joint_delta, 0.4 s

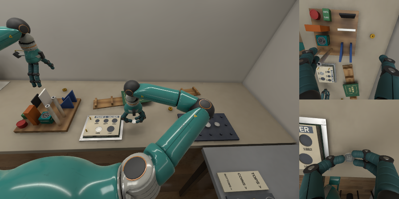R joints 107 79 -66 124 -81 92 -26, 430 -208 46, 0 -2 -100, 13 -99 2, 16, tips 0 -18 130, 12 13 130, -12 16 131. L joints 141 64 -92 63 -68 103 30, 608 261 219, 0 0 -100, 100 0 0, 126, tips 0 83 140, 12 -82 142, -12 -82 142. Torso joints 353. Base. Camera -32 -229 651, 72 -9 -68, -6 -100 6

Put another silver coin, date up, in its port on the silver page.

R551317475421477520605485t500505497i500497499m500495498 L497501500502500497501499t500500500i500500500m500500500 T502 B500500500
